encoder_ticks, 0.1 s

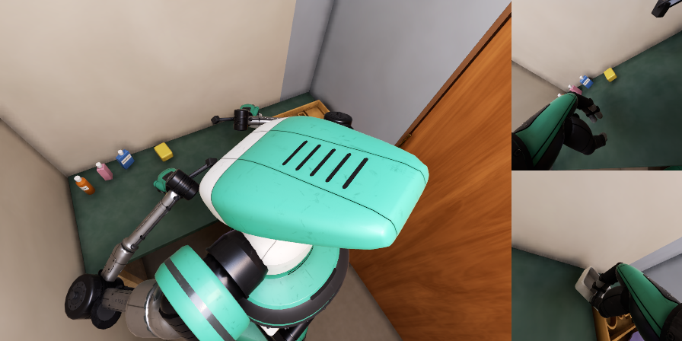R joints 42 57 -51 114 14 -103 84, 483 -352 92, 1 -27 -96, 67 -72 20, 0, tips 15 41 123, 22 54 125, 6 53 125, -10 42 56, -22 41 51. L joints 55 38 -59 140 33 -109 74, 366 66 179, 0 0 -100, -100 0 0, 27, tips 15 -26 124, 24 -68 125, 6 -67 125, -10 -41 66, -21 -40 60. Torso joints 284. Base. Camera -62 188 940, 35 -40 -85, -70 -71 4
2525,2702,1469,3346,2209,881,3008,0,15,41,123,22,54,125,6,53,125,-10,42,56,-22,41,51,2674,2485,1377,3646,2420,803,2889,27,15,-26,124,24,-68,125,6,-67,125,-10,-41,66,-21,-40,60,284,0,0,2048

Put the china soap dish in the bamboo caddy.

2492,2763,1508,3336,2251,844,3074,0,19,72,106,19,35,116,5,36,115,-10,42,56,-21,41,52,2675,2485,1376,3646,2420,803,2889,27,15,-25,124,24,-67,125,6,-67,125,-10,-41,66,-21,-40,60,284,0,0,2048
